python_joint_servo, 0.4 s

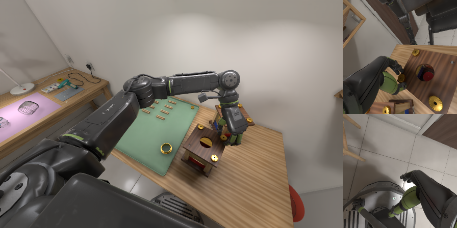R joints -35 14 -4 41 -92 8 -134, -63 -312 444, 37 52 -77, -37 -67 -64, 96, tips 15 -12 123, 21 106 124, 4 106 125, -13 107 122, -28 104 102. L joints 84 5 -82 75 117 -82 -70, 391 -99 1017, 0 0 -100, 75 67 0, 30, tips 15 -25 125, 24 -70 126, 6 -71 125, -10 -42 57, -22 -41 52. Torso joints 457. Base. Head 19 48. Camera 95 23 1424, 63 22 -74, 32 -95 0
right.servo_j([-0.614, 0.239, -0.078, 0.718, -1.611, 0.144, -2.334])
right.gripper.move(0.096)
right.move_thumb(0.015, -0.012, 0.123)
right.move_index(0.021, 0.106, 0.124)
right.move_middle(0.004, 0.106, 0.125)
right.move_ring(-0.013, 0.107, 0.122)
right.move_little(-0.028, 0.104, 0.102)
left.servo_j([1.474, 0.084, -1.437, 1.303, 2.048, -1.434, -1.218])
left.gripper.move(0.030)
left.move_thumb(0.015, -0.025, 0.125)
left.move_index(0.024, -0.070, 0.126)
left.move_middle(0.006, -0.071, 0.125)
left.move_ring(-0.010, -0.042, 0.057)
left.move_little(-0.022, -0.041, 0.052)
torso.move(0.457)
base.move(0.000, 0.000, 0.000)
head.move(0.329, 0.837)

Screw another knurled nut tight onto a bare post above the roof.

right.servo_j([-0.612, 0.238, -0.074, 0.714, -1.603, 0.147, -2.346])
left.servo_j([1.539, 0.275, -1.542, 1.668, 1.787, -0.995, -0.404])
left.gripper.move(0.032)
left.move_thumb(0.015, -0.024, 0.125)
left.move_middle(0.006, -0.070, 0.125)
left.move_ring(-0.010, -0.041, 0.064)
left.move_little(-0.021, -0.040, 0.057)
